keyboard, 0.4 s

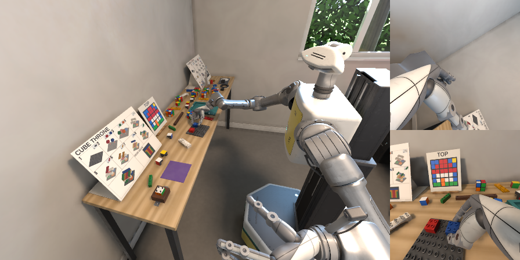R -39 679 1075, -29 77 -57, -88 1 47, 18, tips 15 26 134, 17 72 135, 7 49 68, -11 47 60. L 70 383 205, -77 -5 64, 64 -12 76, 104, tips 9 10 133, 25 -112 135, 6 -113 135, -11 -113 131. Base. Camera 711, -4 56 82, 100 7 0

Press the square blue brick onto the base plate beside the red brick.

R> d13 r58 w19 e5 z15 thumb -1 -10 1 index 0 14 0 middle 0 0 7 ring 0 -3 8
